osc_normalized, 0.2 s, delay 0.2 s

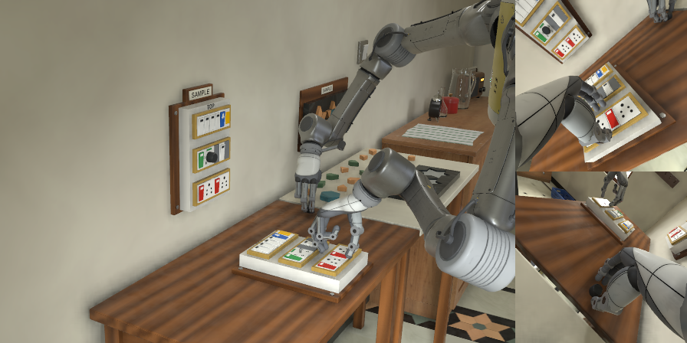R 563 -297 22, 0 0 -100, 0 100 0, 33, tips 14 25 134, 26 74 135, 7 75 135, -11 43 71. L 430 107 73, 2 5 -100, -97 26 -1, 46, tips 13 -19 134, 26 -81 135, 7 -81 135, -11 -44 71. Camera 269 1413 647, 25 -92 -29, -96 -26 2

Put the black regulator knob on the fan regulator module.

[0.000, 0.000, 0.000, 0.000, 0.000, 0.000, 0.61, 0.002, 0.017, 0.000, 0.000, -0.019, 0.000, 0.000, -0.019, 0.000, 0.000, 0.000, 0.000, -0.005, 0.006, -0.008, -0.031, 0.012, 0.013, 0.29, -0.004, -0.004, 0.000, 0.000, 0.008, 0.000, 0.000, -0.002, 0.006, 0.000, 0.001, 0.007]
